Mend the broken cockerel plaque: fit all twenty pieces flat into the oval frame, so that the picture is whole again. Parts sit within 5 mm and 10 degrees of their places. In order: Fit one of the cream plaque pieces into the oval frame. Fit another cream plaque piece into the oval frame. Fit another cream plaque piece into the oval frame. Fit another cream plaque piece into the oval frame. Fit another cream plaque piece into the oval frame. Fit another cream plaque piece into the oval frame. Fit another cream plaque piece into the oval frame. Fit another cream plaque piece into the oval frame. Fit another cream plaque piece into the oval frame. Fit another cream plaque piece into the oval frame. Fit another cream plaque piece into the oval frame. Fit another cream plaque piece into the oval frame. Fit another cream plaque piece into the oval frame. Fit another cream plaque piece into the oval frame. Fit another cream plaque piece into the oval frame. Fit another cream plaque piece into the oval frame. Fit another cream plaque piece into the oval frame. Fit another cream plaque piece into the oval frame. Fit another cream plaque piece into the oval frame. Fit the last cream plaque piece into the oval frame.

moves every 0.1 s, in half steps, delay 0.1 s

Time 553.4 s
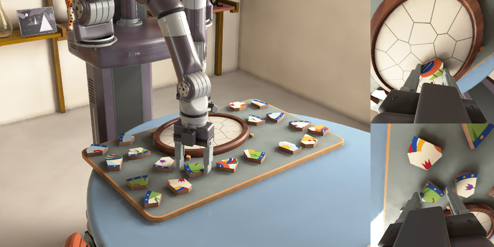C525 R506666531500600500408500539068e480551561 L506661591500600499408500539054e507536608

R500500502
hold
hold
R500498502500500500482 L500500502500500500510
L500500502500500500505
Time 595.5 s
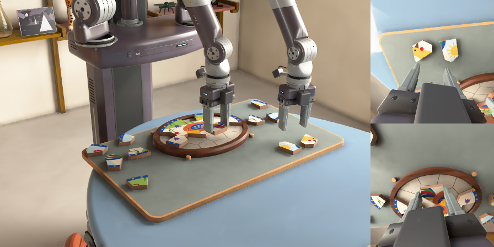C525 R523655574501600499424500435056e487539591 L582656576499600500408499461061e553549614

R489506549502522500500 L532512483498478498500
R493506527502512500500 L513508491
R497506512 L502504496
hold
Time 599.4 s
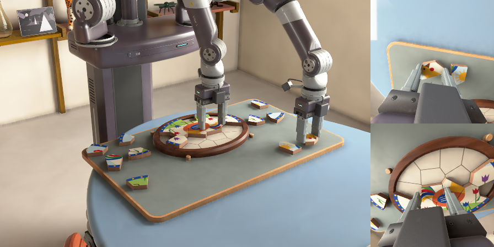C525 R520660585500600500413500450061e489540596 L591662571501600499418500443051e557561613

R459478446500510500500 L452456497500520500500
R440484420500516500500 L422468498500532500500
R428492398500520500500 L392480497502546500500
R420496390498520500500 L371490499502554502500
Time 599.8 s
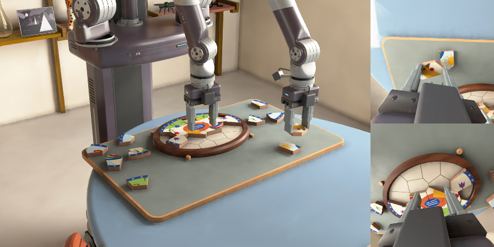C525 R510656572500600501409501459061e483536589 L579654571501600499409500458051e552550612

R415498385498522500500 L361496498502558502500
R415498385498522502500 L361498498500558502500
R417498385498522502500 L361498498500560502500
R417500383498522502500 L359498500500560502500
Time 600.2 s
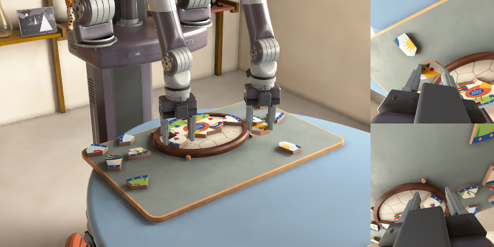C525 R493656548501600501404501473064e473536574 L551654570501600499400501499051e537541608

R419506389498522502500 L361498500500558500500
R422508392498522502500 L363498499500558500500
R431512405498518502500 L378500498502554502500
R443516422498514502500 L394502499502546502500
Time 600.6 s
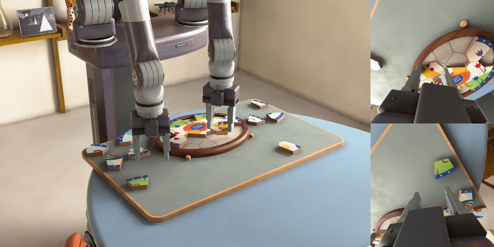C525 R477657525500600501401501488064e461540561 L522654570501600499408501540051e519537605

R461516446498510500500 L421504502500534502500
R475512465496508500500 L445506503500524502500
R489506485 L470508501500512502500
L488506501
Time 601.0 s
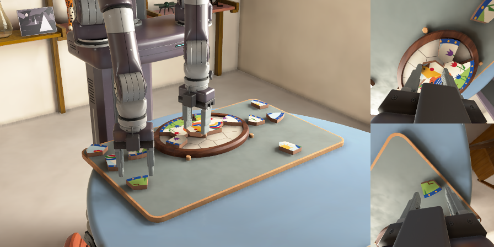C525 R469661515501600500400501495064e455546554 L507655569500600500420500559051e508537604

R500500500 L498504502
hold
hold
hold
hold
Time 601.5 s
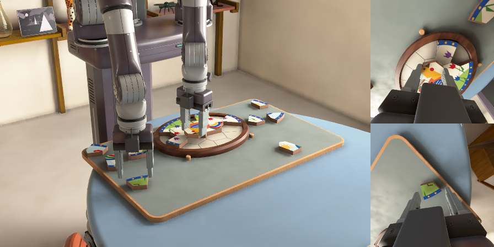C525 R469661514501600500400501495064e455547553 L507656569500600500420500560051e507538604

hold
R504496504 L502498504
L504498504
hold
hold
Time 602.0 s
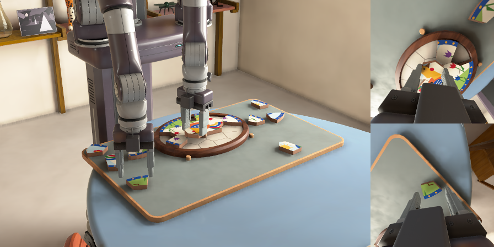C525 R470661514500600499400500495064e455547554 L507656570500600500420500560051e507538604

hold
R502500502 L500500504500502500500
R502504502500502500500
R502508502 L502502504500502500500
R502512502500504500500 L502506502
R502516502 L500508504
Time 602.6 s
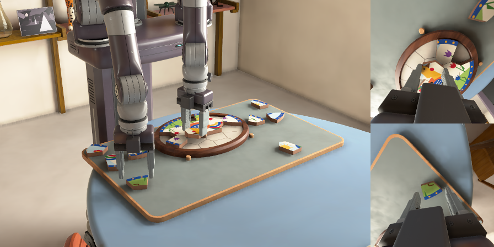C525 R470662514501600500400500496064e456548553 L507657570500600500420500561051e507539604

R502514502 L498508504
R500510504 L498508504
R500506504 L500506502
L500504502
